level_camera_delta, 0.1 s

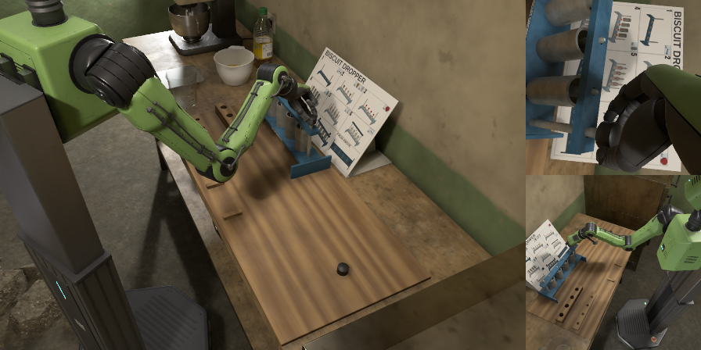R 151 748 1108, 57 79 -23, 22 12 97, 29, tips 15 25 124, 24 69 126, 6 68 126, -10 40 66. Base. Camera 969, 0 66 75, 100 0 0

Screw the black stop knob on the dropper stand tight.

R501501501499500501483t500516496i499492498m500492497r500500498 B500500500
